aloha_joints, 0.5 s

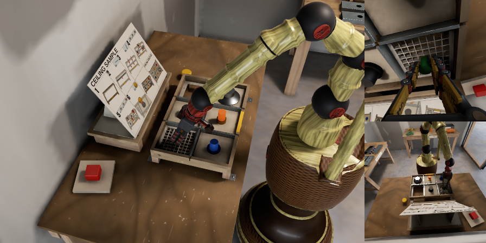R joints -24 -8 54 90 -25 28 54, 570 180 918, 37 -6 -93, 16 99 0, 27. Torso joints 163. Base. Camera 281 985 1978, 21 -63 -75, -96 -29 -2
[-0.421, -0.146, 0.942, 1.566, -0.445, 0.496, 0.946, 0.21, 0.163, 0.000, 0.000, 0.000]

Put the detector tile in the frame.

[-0.422, -0.145, 0.942, 1.565, -0.448, 0.499, 0.950, 0.37, 0.163, 0.000, 0.000, 0.000]
